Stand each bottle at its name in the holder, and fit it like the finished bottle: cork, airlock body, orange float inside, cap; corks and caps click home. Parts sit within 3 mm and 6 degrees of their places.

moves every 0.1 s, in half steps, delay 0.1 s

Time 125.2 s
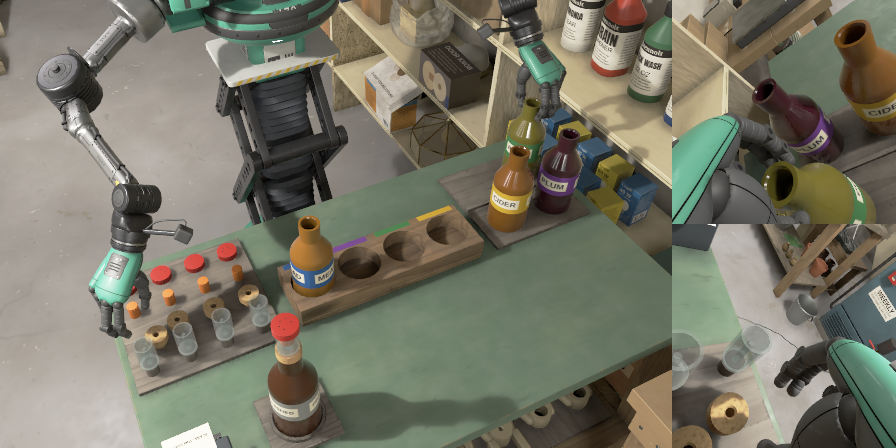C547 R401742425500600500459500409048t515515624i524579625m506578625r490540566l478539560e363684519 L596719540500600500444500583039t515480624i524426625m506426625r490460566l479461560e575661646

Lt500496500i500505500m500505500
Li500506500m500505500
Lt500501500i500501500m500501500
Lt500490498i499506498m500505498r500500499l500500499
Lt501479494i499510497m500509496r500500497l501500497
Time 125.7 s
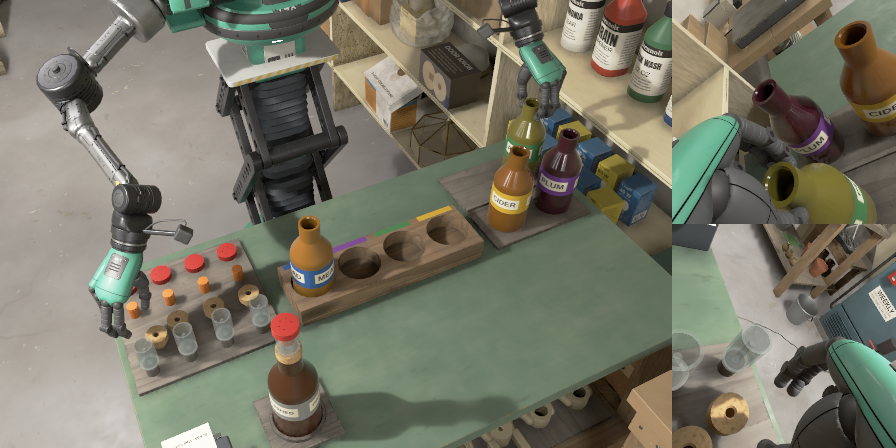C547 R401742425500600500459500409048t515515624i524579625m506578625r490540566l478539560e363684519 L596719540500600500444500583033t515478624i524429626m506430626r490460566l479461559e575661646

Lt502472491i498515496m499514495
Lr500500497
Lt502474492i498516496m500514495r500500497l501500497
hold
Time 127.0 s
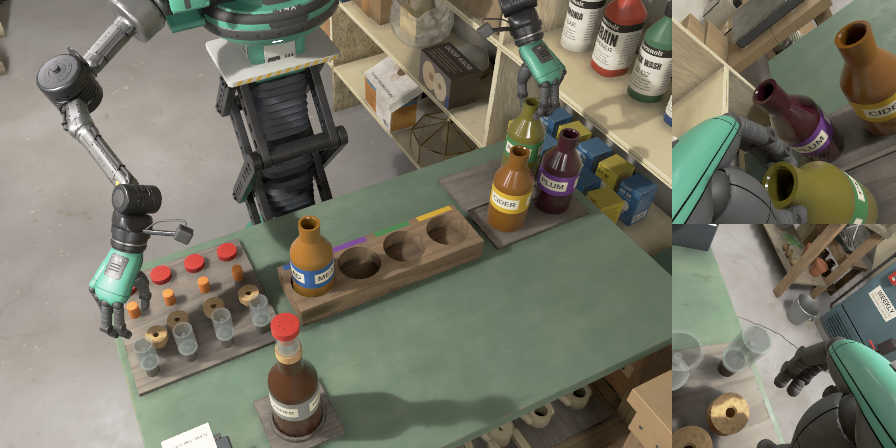C547 R401742425500600500459500409048t515515624i524579625m506578625r490540566l478539560e363684519 L596718541499600500444499583030t515476624i525431625m507431625r490459557l479460552e575661646

L490444493
L483434489r500499499l500499499
L469438480500502500500
L457448472500504500500
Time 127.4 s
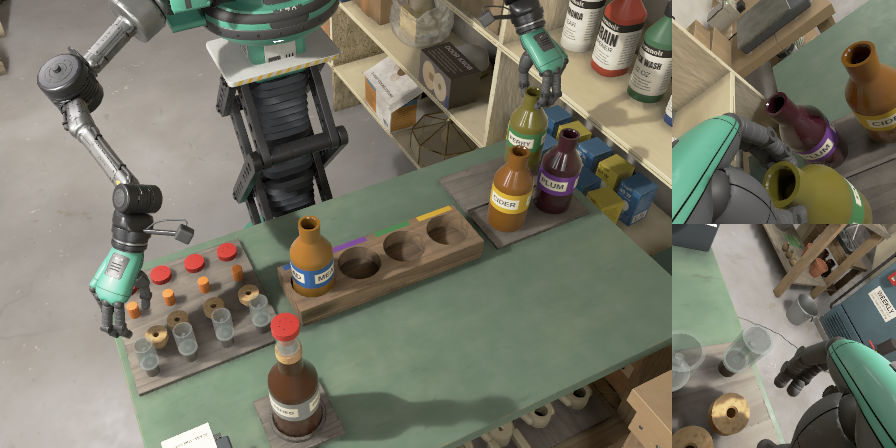C547 R401742425500600500459500409048t515515624i524579625m506578625r490540566l478539560e363684519 L594708539499600500444500583030t515476624i525431626m507431625r490458556l478459551e576660645

L442466463
L430476454500504500500
L419484446500504500500e517496441
L413488441500506500500e516494429
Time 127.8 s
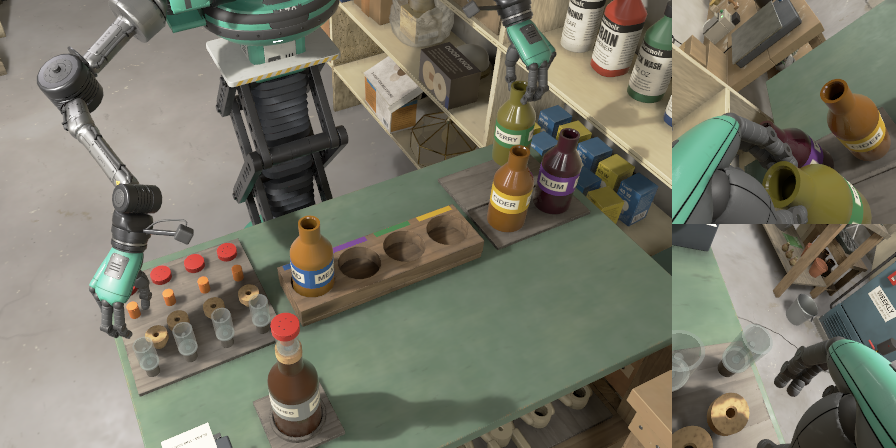C547 R401742425500600500459500409048t515515624i524579625m506578625r490540566l478539560e363684519 L582703531499600500446500584030t515476624i525431626m507431625r490458556l478458551e578660636

L413490437e514492425
L415494435500504500500e510496418
L420492430500506500500e505494410
L424492426e499494406
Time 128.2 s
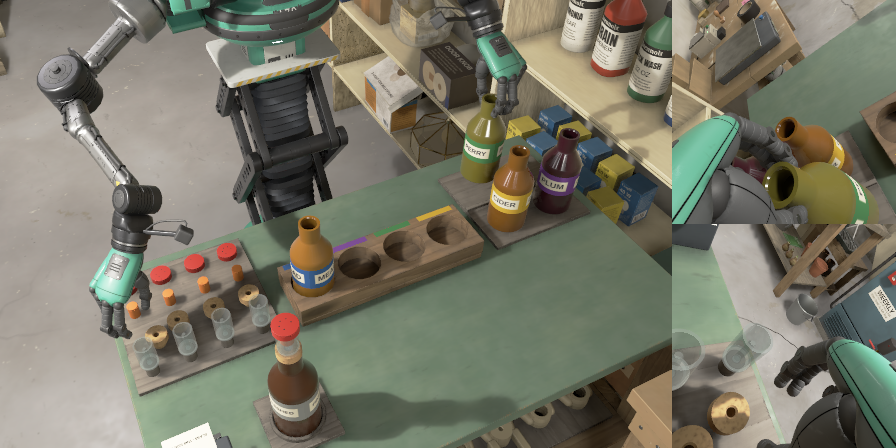C547 R401742425500600500459500409048t515515624i524579625m506578625r490540566l478539560e363684519 L565703519499600500449499586030t515476624i525431626m507431625r490458556l478458551e580659619

L426492424498506500500t504472491r500499500e491496401
L428492422e485494403
L428494420498506500500
L430490418
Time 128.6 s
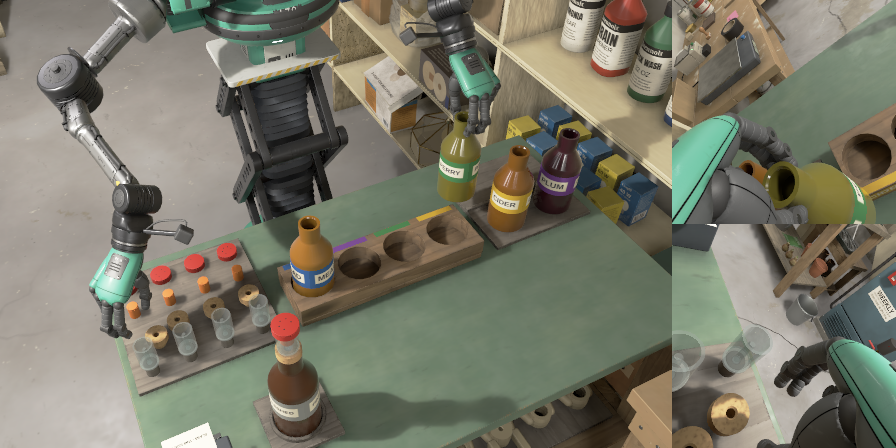C547 R401742425500600500459500409048t515515624i524579625m506578625r490540566l478539560e363684519 L550703503499600500452499588030t516476624i525431626m507431625r490457556l478458551e577658599

L432492418500504500500
L432492420500504500500
L436492423498506500500
L440492429
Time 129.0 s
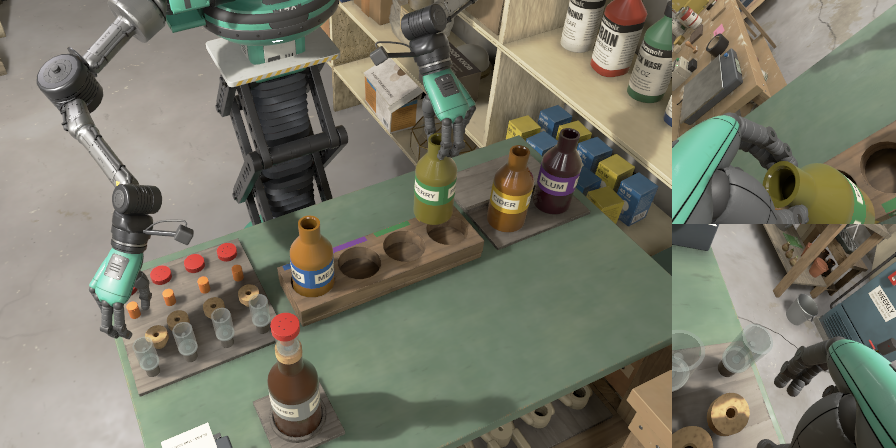C547 R401742425500600500459500409048t515515624i524579625m506578625r490540566l478539560e363684519 L536703487499600501455499589030t516476624i525431626m507431625r490457556l478458551e568658581

L449492441498504500500
L458492454
L472492468498502500500
L483492479498502500500
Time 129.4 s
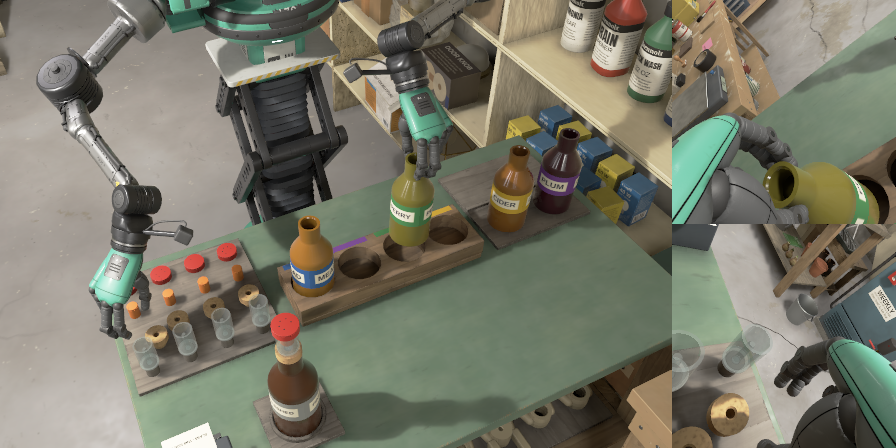C547 R401742424500600500459500409048t515515624i524579625m506578625r490540566l478539560e363684519 L527703475500600501457499590030t516476624i525431626m507431625r490457556l478458551e560658570

L493492490
L496492498
hold
hold
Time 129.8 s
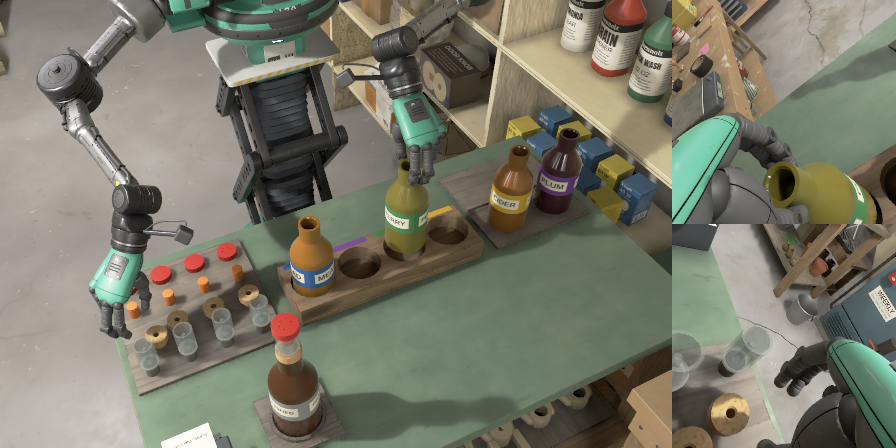C547 R401742424500600500459500409048t515515624i524579625m506578625r490540566l478539560e363684519 L525703473500600500458500591030t516476624i525431626m507431625r490457556l478458551e559658569

hold
hold
hold
L498490502
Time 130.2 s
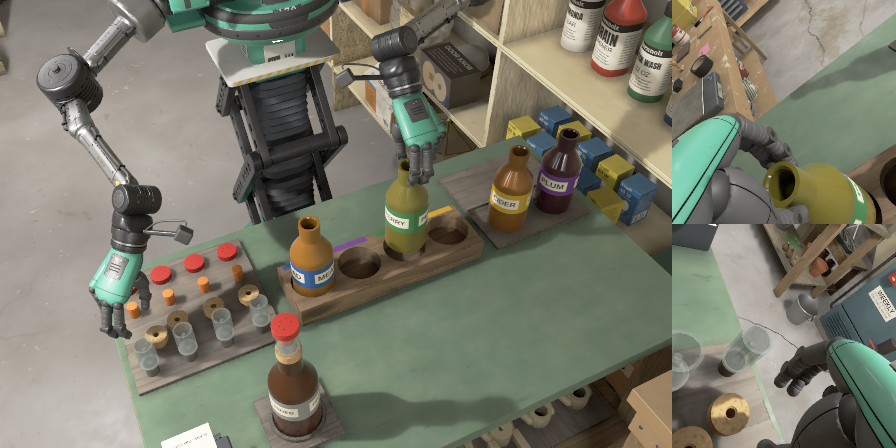C547 R401742425500600500459500409048t515515624i524579625m506578625r490540566l478539560e363684519 L525703473500600500458500591030t516476624i525431626m507431625r490457556l478458551e559658569

hold
hold
hold
hold
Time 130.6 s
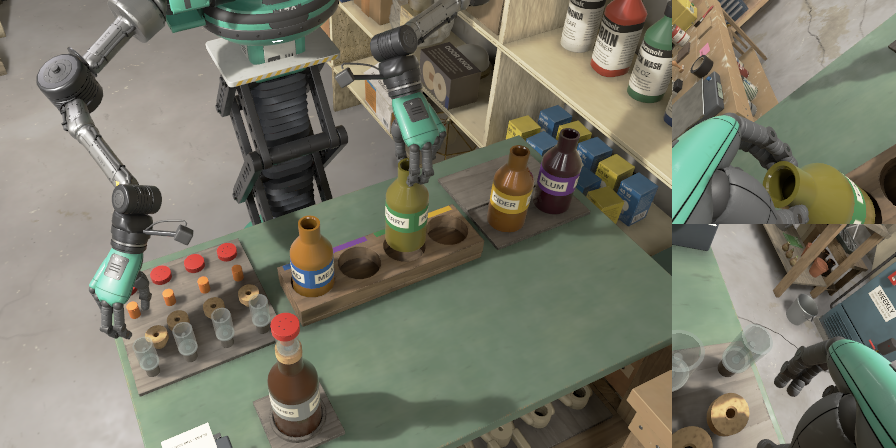C547 R401742425500600500459500409048t515515624i524579625m506578625r490540566l478539560e363684519 L525703473500600500458500591030t516476624i525431626m507431625r490457556l478458551e559658569

L500494504
L500500504
L498506502502500500500
L498516502
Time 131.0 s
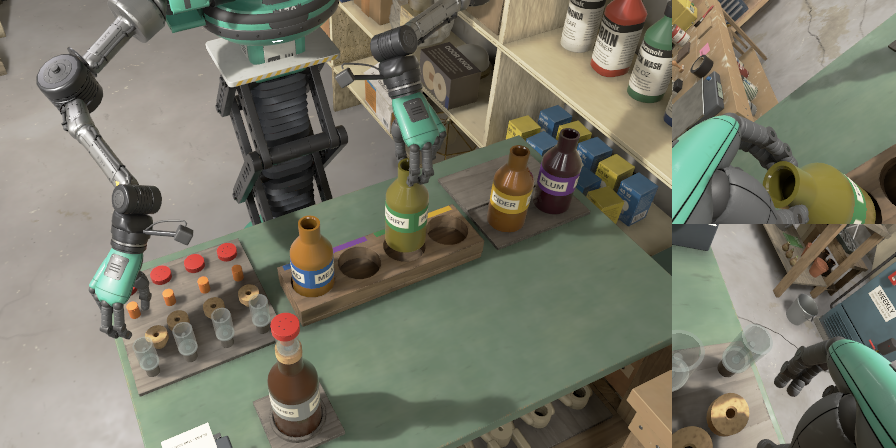C547 R401742425500600500459500409048t515515624i524579625m506578625r490540566l478539560e363684519 L525703473500600500458500591030t516476624i525431626m507431625r490457556l478458551e559658569

L498526502
L498536502500500498500
L498536500502500496500
L498534502502500496500
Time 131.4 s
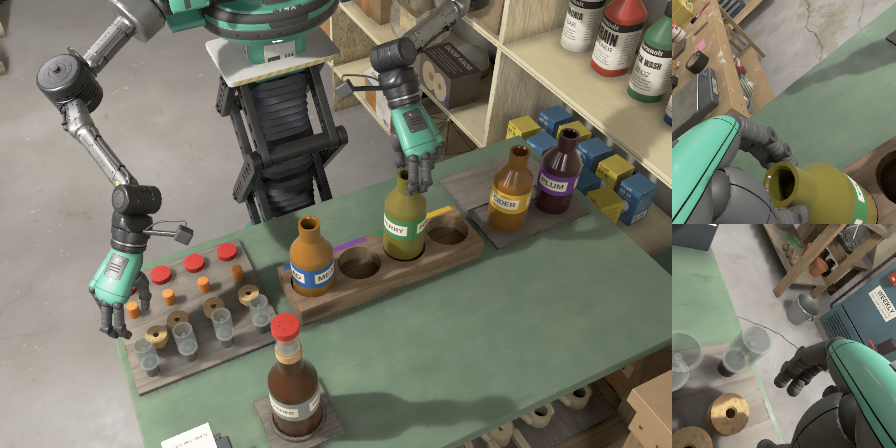C547 R401742425500600500459500409048t515515624i524579625m506578625r490540566l478539560e363684519 L525710473500600501458499591030t516476624i525431626m507431625r490457556l478458551e559661568

L498528502502500496500m499512496
L498518502500500496500
L498508502
L498500502
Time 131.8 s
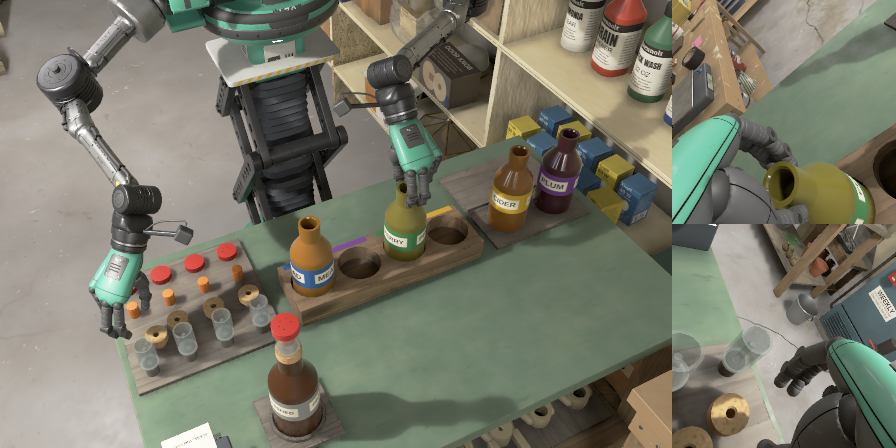C547 R401742424500600500459500409048t515515624i524579625m506578625r490540566l478539560e363684519 L525717473503600503458499591030t516475624i525431626m506431625r490457556l478458551e558663568

hold
hold
hold
L500502500t503479494i498512497m500509497
Lt501493499i499504499m500503499
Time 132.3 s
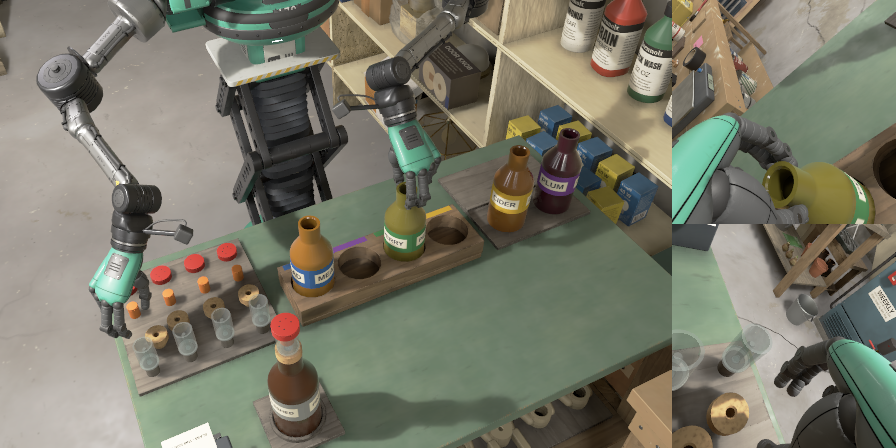C547 R401742425500600500459500409048t515515624i524579625m506578625r490540566l478539560e363684519 L525717473503600502458499591030t516476624i525431626m506431625r490457556l478458551e558663568

L500502502t500501500i500499500m500499500
Lt500501500i500498500
Lt500501500i500498500m500498500
Lt501501500i500497500m500497500
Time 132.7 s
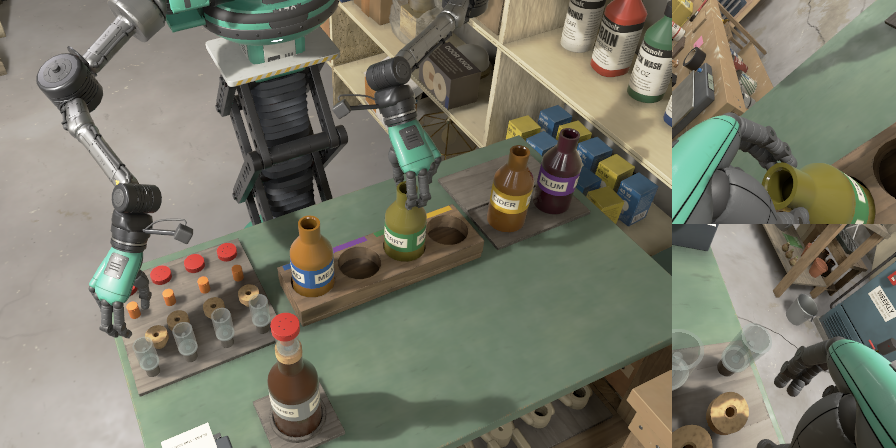C547 R401742425500600500459500409048t515515624i524579625m506578625r490540566l478539560e363684519 L525717473503600502458499591034t515479625i524429626m506430626r490457556l478458551e558663568

Lt501504500i500495500m500494500r500501501l500501501
Lt500509500i500491500m500491500r500500503
Lr500501504l500501504
Lt499505500i499496500r500502507l501501503
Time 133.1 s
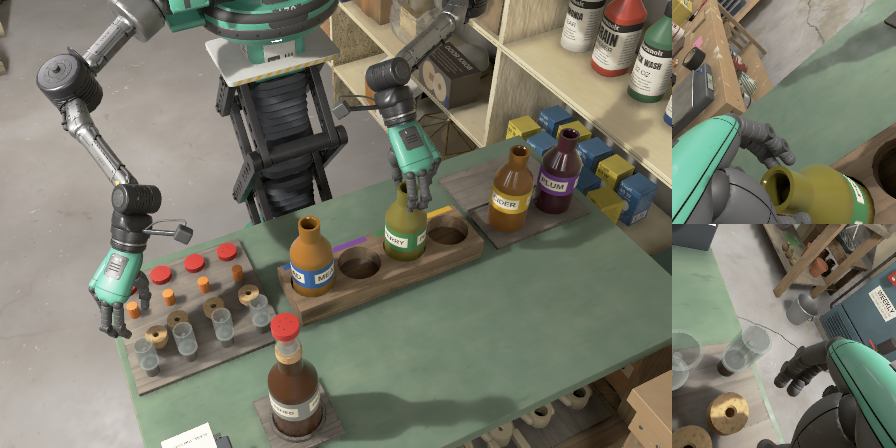C547 R401742425500600500459500409048t515515624i524579625m506578625r490540566l478539560e363684519 L524717473503600502458499591050t515486625i524421626m506421626r490458559l478459552e558663568

Lt500501500l501501506
Lr500501504
Lt500499500r500500502l500501504
Lr500500502l500500502
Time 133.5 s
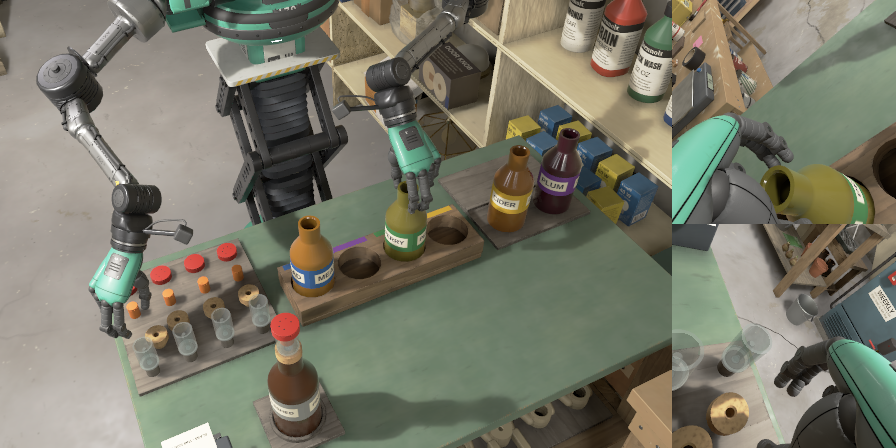C547 R401742425500600500459500409048t515515624i524579625m506578625r490540566l478539560e363684519 L524717473503600502458499591052t515487625i524420626m506420626r490460565l479461558e558663568

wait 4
L500500500
hold
hold
L500500500
hold
hold
L500490500
L502478500
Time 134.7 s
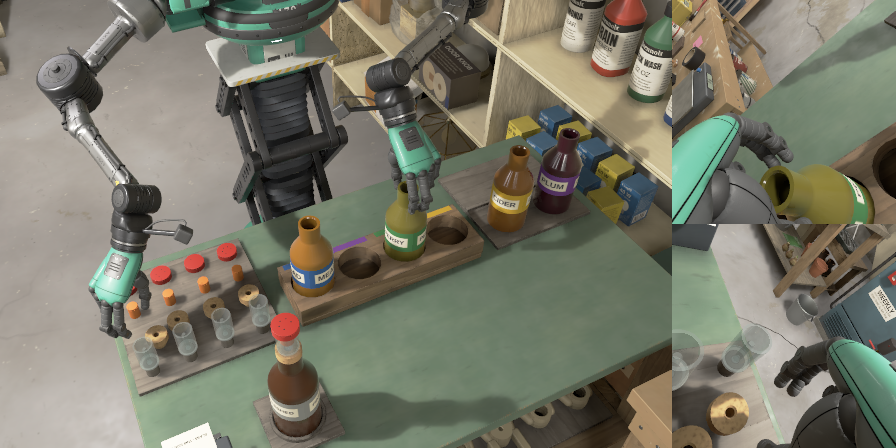C547 R401742425500600500459500409048t515515624i524579625m506578625r490540566l478539560e363684519 L525717473503600503458499591052t515487625i524420626m506420626r490460566l479461559e558663568

L510462505
L523452513500498500500
L551452525500494502500
L576460538500492502500
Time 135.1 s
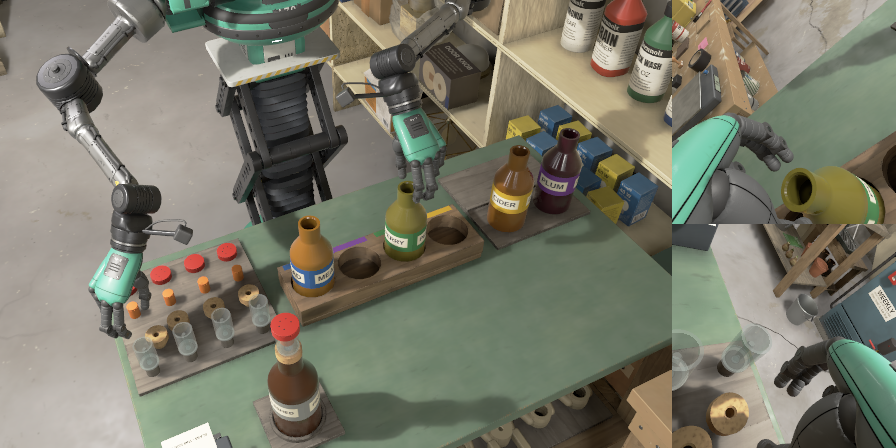C547 R401742425500600500459500409048t515515624i524579625m506578625r490540566l478539560e363684519 L529709475503600502456499590052t515487625i524420626m506420626r490460566l479461559e561660571

L596472547498492502500
L603478554498492502500
L607486556500492502500
L607490556500492500500
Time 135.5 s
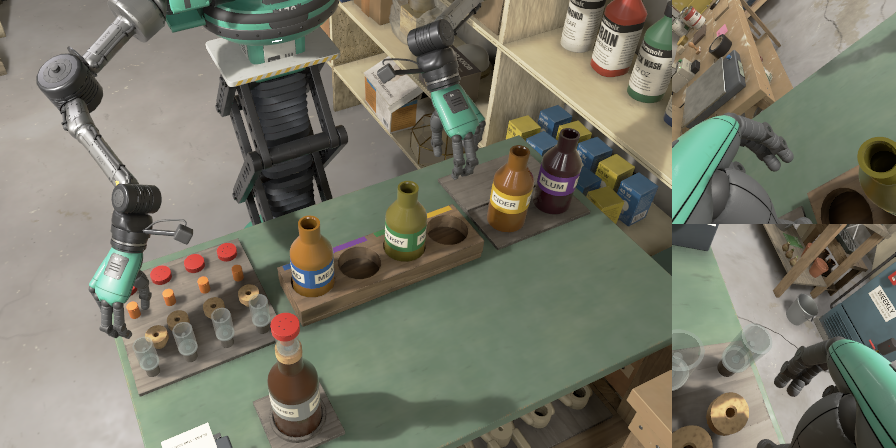C547 R401742425500600500459500409048t515515624i524579625m506578625r490540566l478539560e363684519 L549704485501600501451499587052t515487625i524420626m506420626r490460566l479461559e571659585

L605494554500494500500
L605496554498494502500
L601498551498492502500
L592502547498492502500
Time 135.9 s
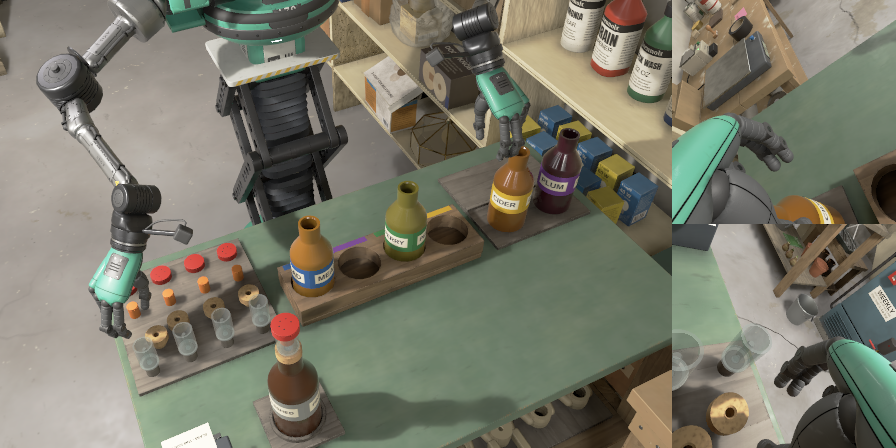C547 R401742425500600500459500409048t515515624i524579625m506578625r490540566l478539560e363684519 L570703495500600500447500585052t515487625i524420626m506420626r490460566l479461559e577659600

L566504536500494500500
L543504522500496500500
L518502509
L506500502
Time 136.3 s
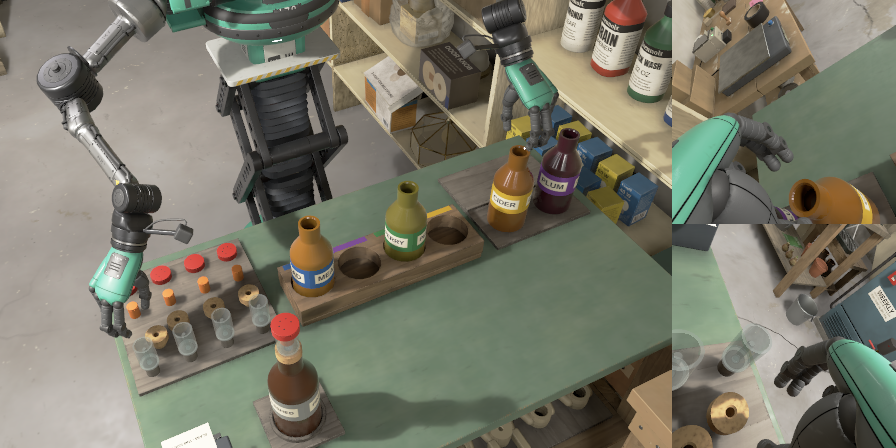C547 R401742425500600500459500409048t515515624i524579625m506578625r490540566l478539560e363684519 L580704500500600500444500583052t515487625i524420626m506420626r490460566l479461559e578660606

hold
hold
L502512500
L504524502
L504540502
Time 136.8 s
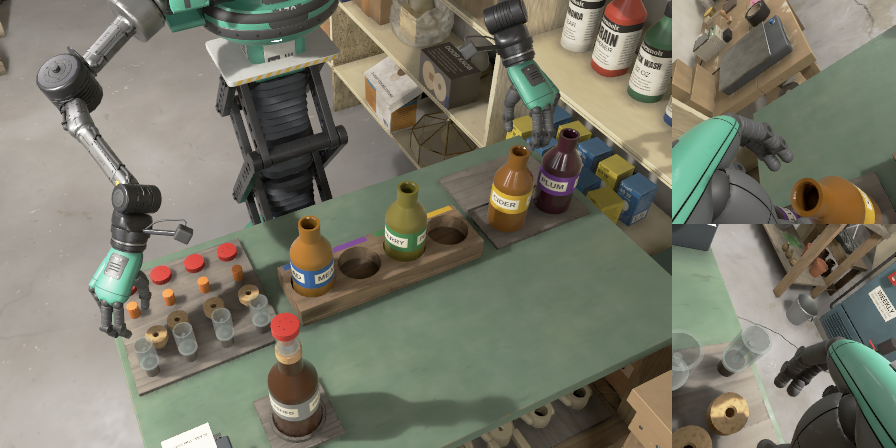C547 R401742425500600500459500409048t515515624i524579625m506578625r490540566l478539560e363684519 L581707500500600500444500583052t515487625i524420626m506420626r490460566l479461559e578661606

L504544502
L502548502
L502542502t500498500i500502500m500502500
L500534500t500493499i500504499m500504499
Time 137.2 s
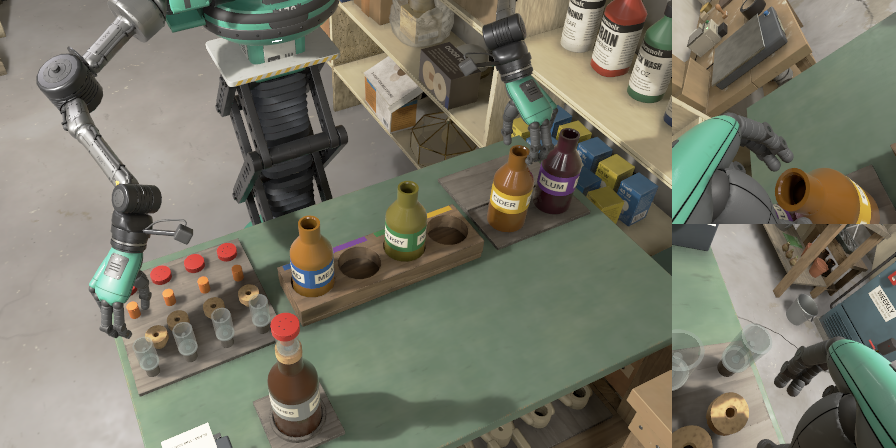C547 R401742425500600500459500409048t515515624i524579625m506578625r490540566l478539560e363684519 L581715500500600500445500583051t515487625i524420626m506420626r490460566l479461559e578663606

L500524500t500498500i500502500m500502500
L500512500
hold
hold
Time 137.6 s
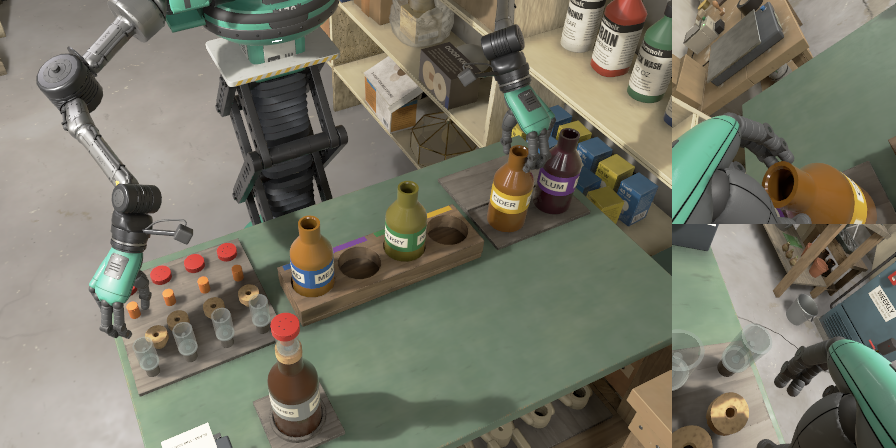C547 R401742425500600500459500409048t515515624i524579625m506578625r490540566l478539560e363684519 L581719500500600500445500583047t515484625i524422626m506422625r490460566l479461559e578664606

Lt500497500i500503500m500503500
Lt500495500i500505500m500505500
Li500505500m500505500
Lt500495500i500506500m500505500
Lt500496500i500506500m500505500
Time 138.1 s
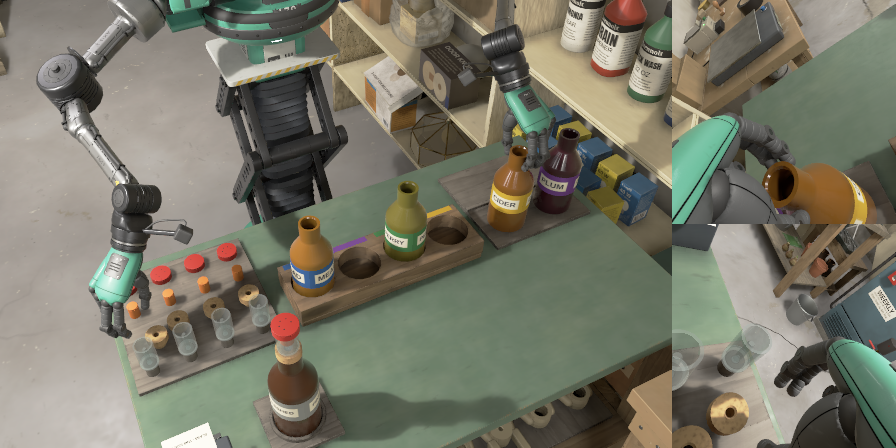C547 R401742425500600500459500409048t515515624i524579625m506578625r490540566l478539560e363684519 L581719500500600500445500583037t515479625i524428626m506427625r490460566l479461559e578664606

Lt500495500i500506500m500505500
Lt500498500i500501500m500502500
Lt500489497i499506498m500504498r500500499
Lt502479494i499511497m500509496r500500497l500500497
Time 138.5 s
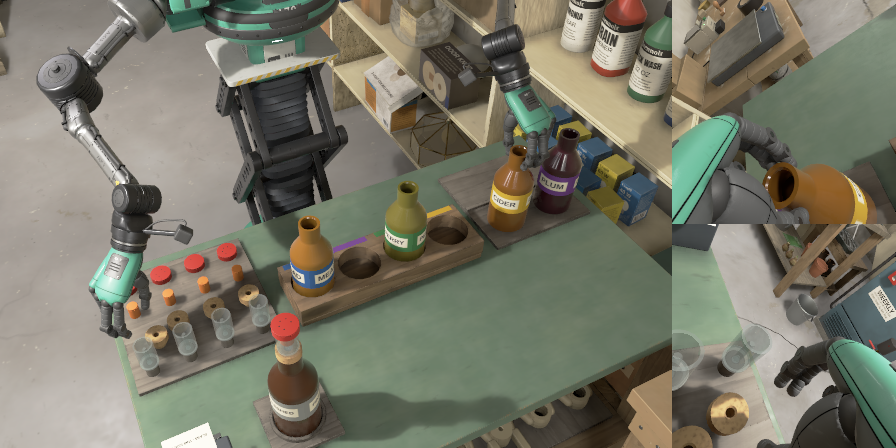C547 R401742425500600500459500409048t515515624i524579625m506578625r490540566l478539560e363684519 L582719500500600500445500583032t515477625i524430626m506430626r490460566l479461559e578664606

Lt503471490i498515495m500513494l501500497
Li498515496m500513495r500500497
Li498516496m500514495r500500497l501499498
Ll500500498
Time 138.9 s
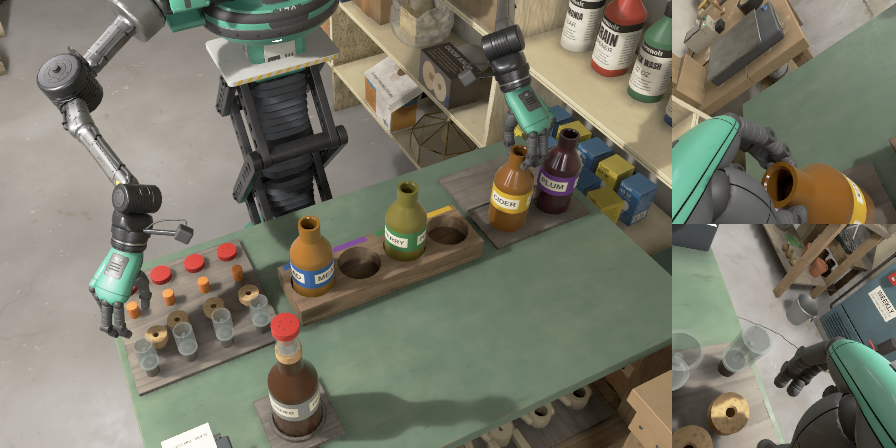C547 R401742425500600500459500409048t515515624i524579625m506578625r490540566l478539560e363684519 L582719501500600500444500583029t515475624i524431625m506431625r491460562l479460556e578664606

Lr500500497l500500498
Lr499500497l500500498
hold
Lm500513496r500499497l500499498
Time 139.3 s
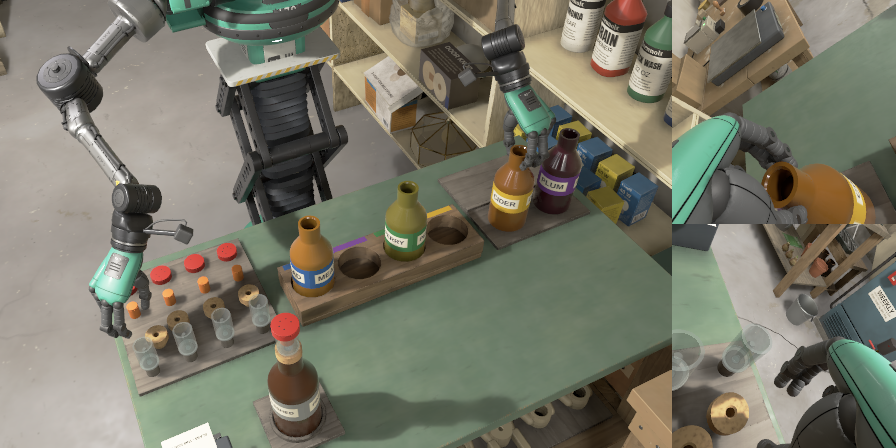C547 R401742425500600500459500409048t515515624i524579625m506578625r490540566l478539560e363684519 L582719501500600500445500583029t515476624i524431626m506431625r490460559l479460554e578664606

L498498500
L498494500
L498488500r499499499l500499499
L498476500
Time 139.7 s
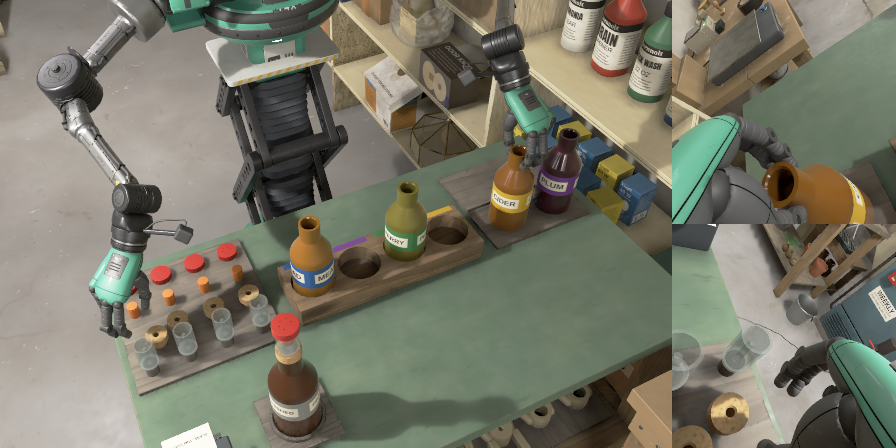C547 R401742425500600500459500409048t515515624i524579625m506578625r490540566l478539560e363684519 L581718501500600500445500583030t515476624i524431626m506431625r490459557l478459552e578664606

L498462498e500482496
L492446496t504472491r500498499
L484434493
L471436488
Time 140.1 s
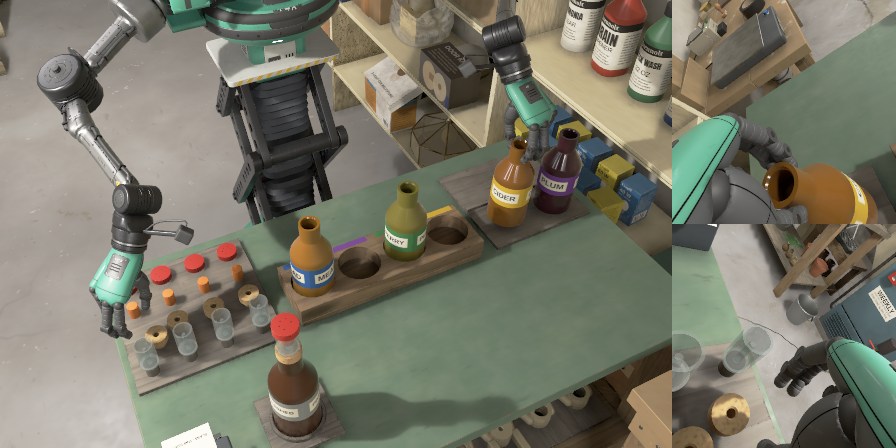C547 R401742425500600500459500409048t515515624i524579625m506578625r490540566l478539560e363684519 L580711500500600500444500583030t515476624i524431626m506431626r490457556l478458551e578661606

L457444480
L440460469500502500500
L426472460
L418480456500504500500
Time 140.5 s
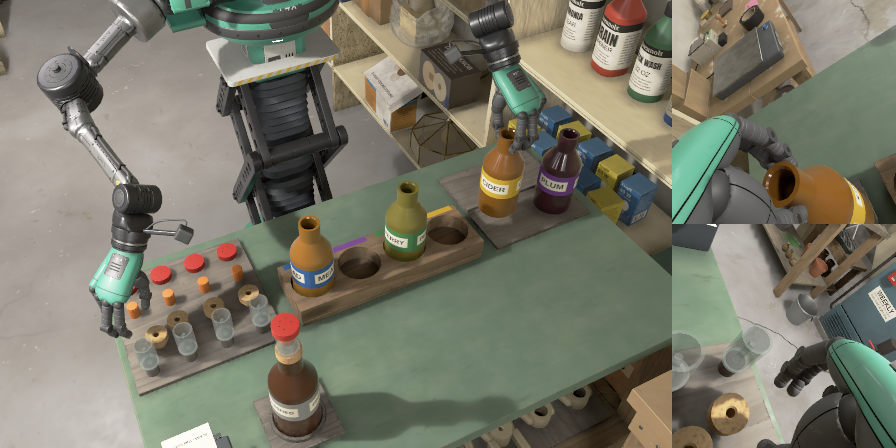C547 R401742425500600500459500409048t515515624i524579625m506578625r490540566l478539560e363684519 L571704495500600500445500584030t516476624i524431626m506431626r490457556l478458551e577659601

L414486455
L420490460500504500500
L432492466
L449492475
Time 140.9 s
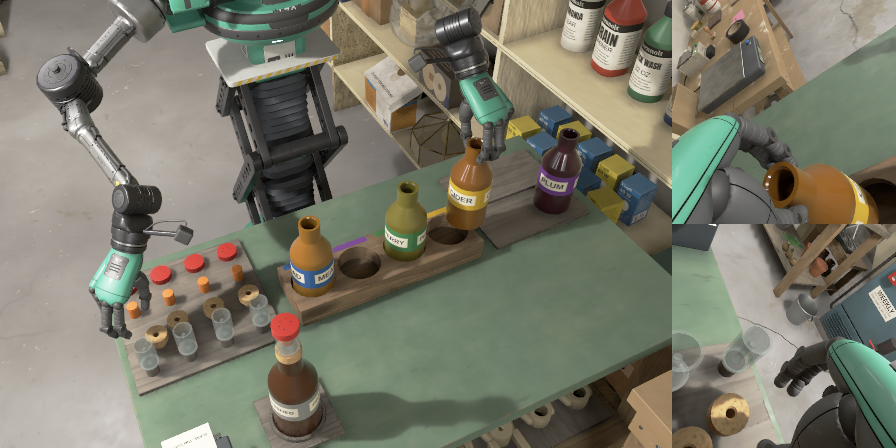C547 R401742424500600500459500409048t515515624i524579625m506578625r490540566l478539560e363684519 L554703486500600500447500585030t516476624i524431626m506431626r490457556l478458551e572658587

L465492484
L478492491
hold
L496492502
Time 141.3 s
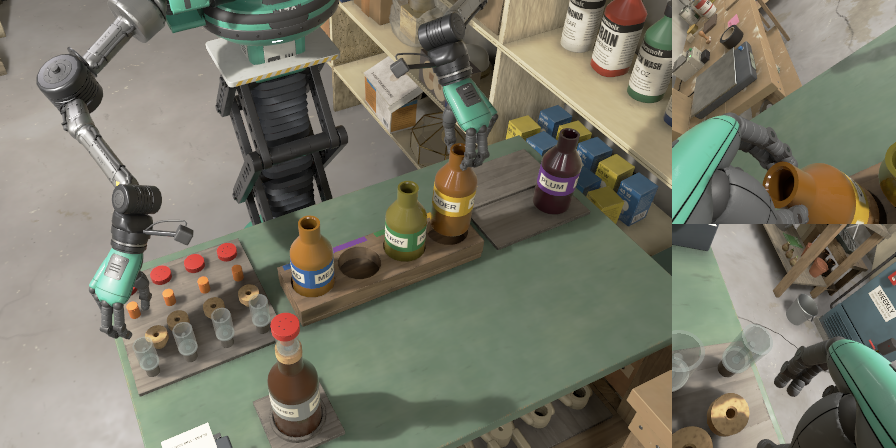C547 R401742425500600500459500409048t515515624i524579625m506578625r490540566l478539560e363684519 L549703483500600500447500585030t516476624i524431626m506431626r490457556l478458551e570658583

hold
L498492502
hold
hold
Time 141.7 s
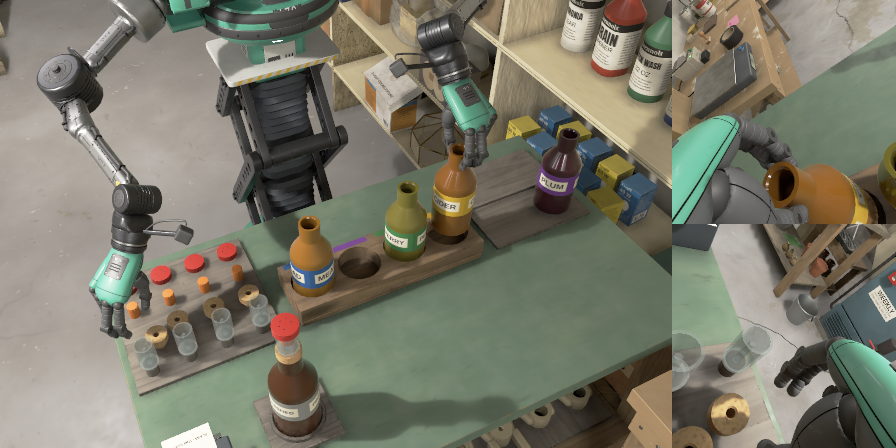C547 R401742425500600500459500409048t515515624i524579625m506578625r490540566l478539560e363684519 L549703483500600500447500585030t516476624i524431626m506431626r490457556l478458551e570658583

hold
hold
L498492504
hold
hold
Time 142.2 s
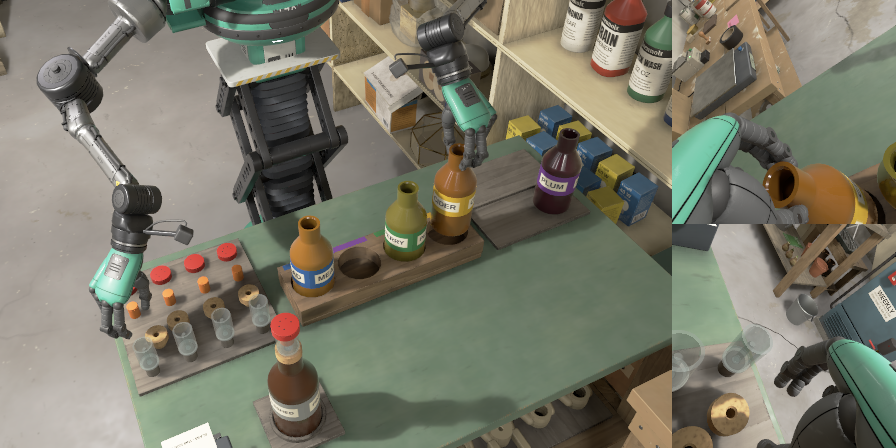C547 R401742425500600500459500409048t515515624i524579625m506578625r490540566l478539560e363684519 L548703483500600500447500585030t516476624i524431626m506431626r490457556l478458551e570658583

hold
hold
L498494502
L496498504
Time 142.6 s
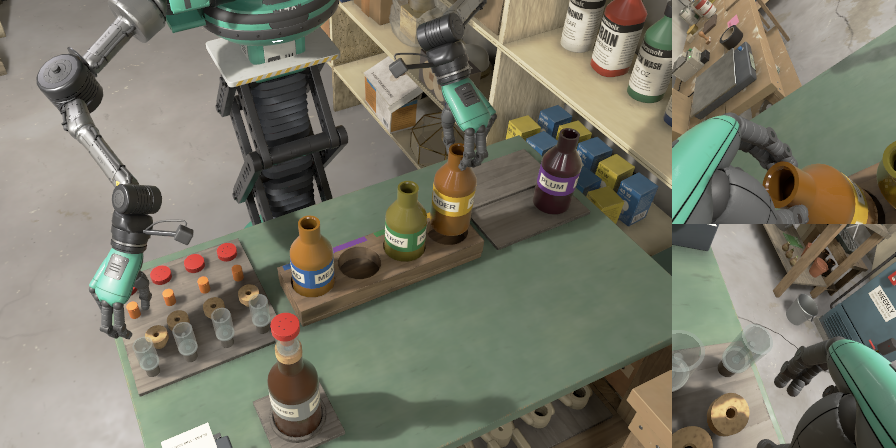C547 R401742425500600500459500409048t515515624i524579625m506578625r490540566l478539560e363684519 L548703483500600500447500585030t516476624i524431626m506431626r490457556l478458551e570658583

L496504506
L496514506498500500500
L494522506498500498500
L494532504500500496500
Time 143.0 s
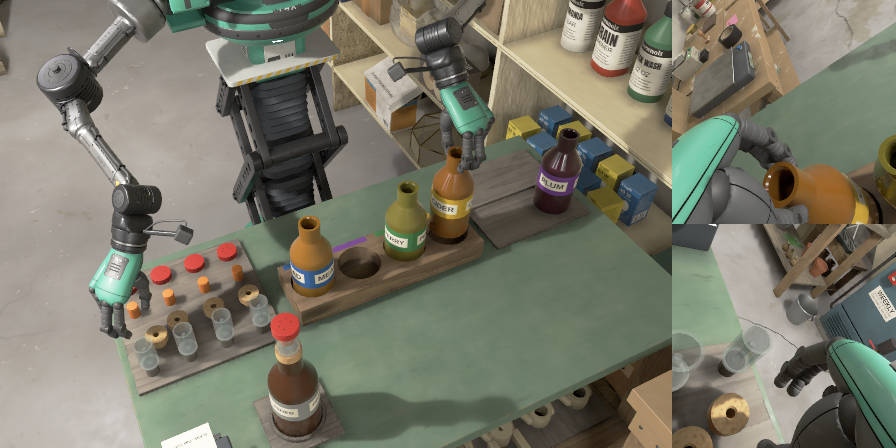C547 R401742425500600500459500409048t515515624i524579625m506578625r490540566l478539560e363684519 L548707484500600500447501585030t516476624i524431626m506431626r490457556l478458551e570660584

L492536502502500494500
L494536500504500494500
L494526498502500494500
L496518500502500496500
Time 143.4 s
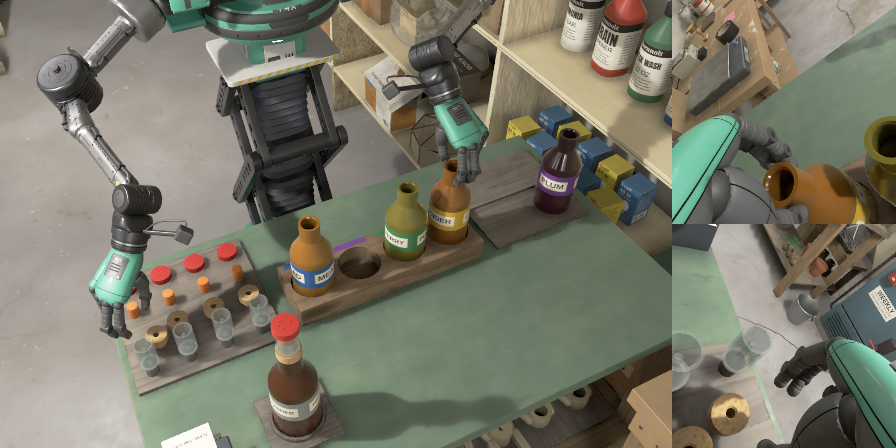C547 R401742424500600500459500409048t515515624i524579625m506578625r490540566l478539560e363684519 L547715484504600502447501585030t516476624i524431626m506431626r490457556l478458551e569662582

L496510502
L500500502500500498500
L500496502
hold
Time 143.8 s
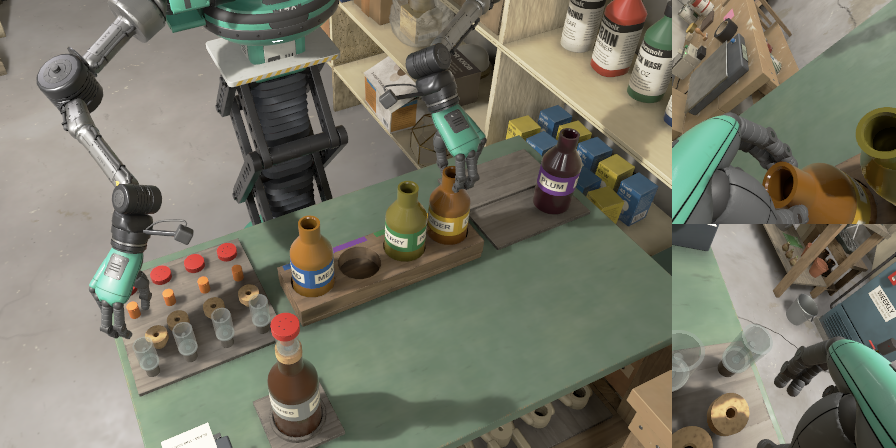C547 R401742425500600500459500409048t515515624i524579625m506578625r490540566l478539560e363684519 L547717484506600502447501585030t516476624i524431626m506431626r490457556l478458551e569663581

hold
L498500502t502486497i498508498m500507498
Lt501500500i500500501m500501500
Lt500501500i500499500m500499500
Lt500501500i500498500m500498500
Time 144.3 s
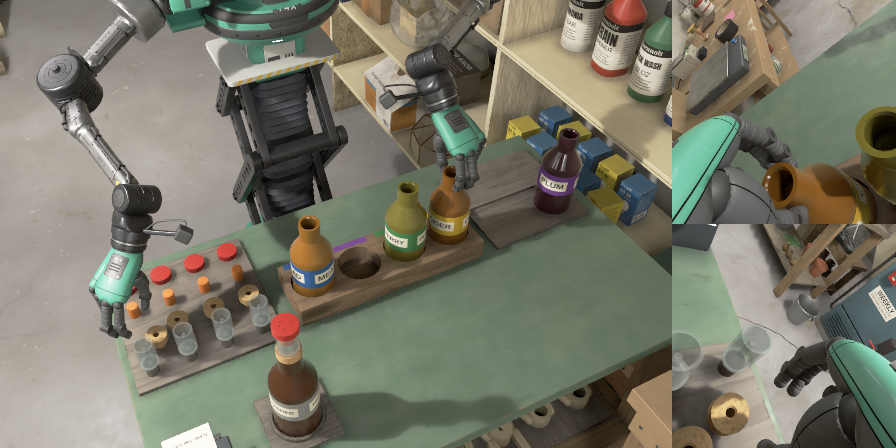C547 R401742425500600500459500409048t515515624i524579625m506578625r490540566l478539560e363684519 L547717484506600502447501585032t516477625i524430626m506430626r490457556l478458551e569663581

Lt500501499i500498499m500498499
Lt500502500i500497500m500498500
Lt500507500i500492500m500493499r500502504l501502502
Lt500509500i500491500m500489499r500501503l501502503
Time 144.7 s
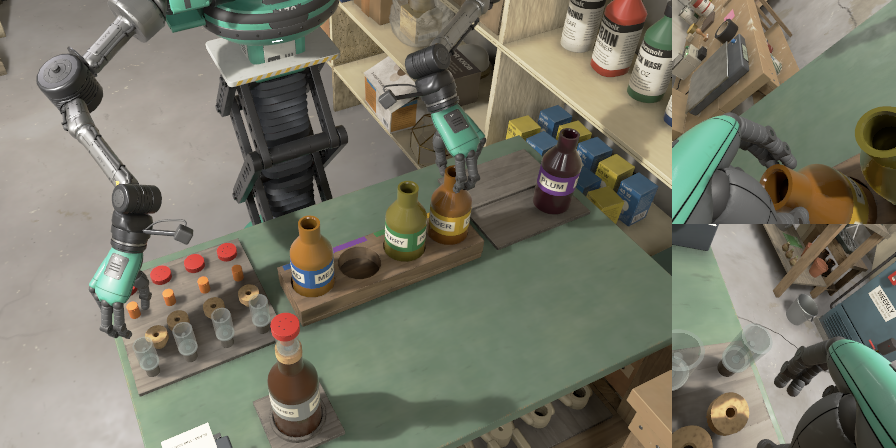C547 R401742425500600500459500409048t515515624i524579625m506578625r490540566l478539560e363684519 L547717484506600502447501585037t516479624i524427626m506427626r490457556l478458551e569663581

Lt500507500m500492499r500502507l500502505
Lm500498500r500500504l500501504
Lr500500504
Lr500500502l501500502
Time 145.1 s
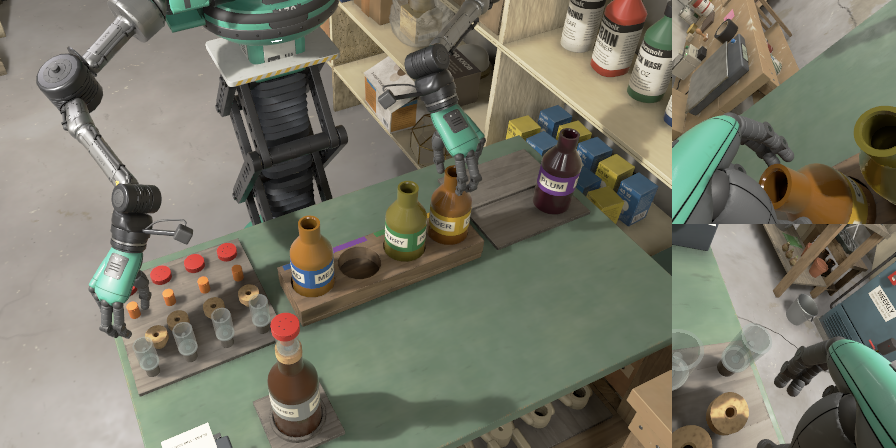C547 R401742425500600500459500409048t515515624i524579625m506578625r490540566l478539560e363684519 L546717484506600502447501585053t515487624i524419626m506418625r490459562l478461556e569663581

Li499501500r500500502
Lr500500502l500500502
Ll500500502
Lr500501501
Lr500501501
L500500500
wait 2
L502502498
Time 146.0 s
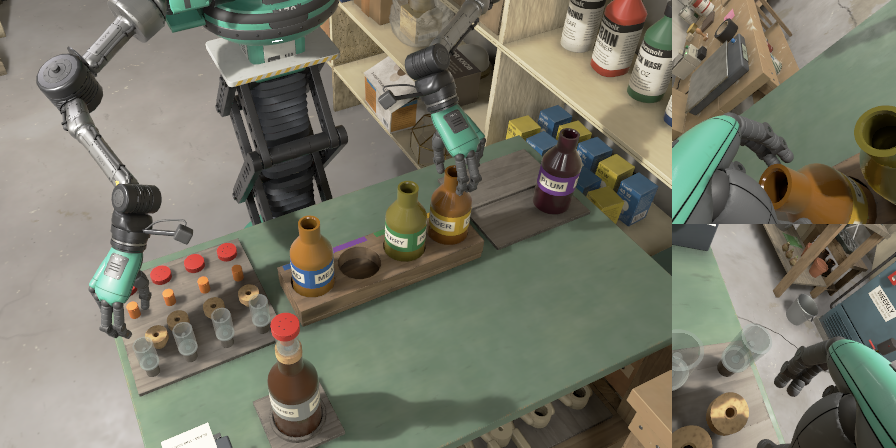C547 R401742425500600500459500409048t515515624i524579625m506578625r490540566l478539560e363684519 L547717484506600502447501585053t515487624i523420626m506419625r490460566l478461560e569663581

hold
hold
hold
L498490502
L500480502
